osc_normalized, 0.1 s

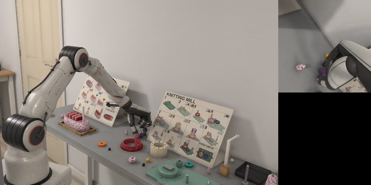R 769 -168 844, -14 -31 -94, 93 -38 -1, 18, tips 22 38 176, 22 93 178, 9 62 105, -14 57 94, -30 56 85. Base. Camera -669 -732 1552, 89 36 -29, 39 -92 3

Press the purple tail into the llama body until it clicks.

[0.001, 0.003, -0.005, 0.000, 0.000, 0.000, 0.81, 0.000, 0.010, 0.000, 0.000, -0.009, 0.000, 0.000, 0.000, 0.000, 0.000, 0.000, 0.000, 0.000, 0.000, 0.000, 0.000, 0.000, 0.000]
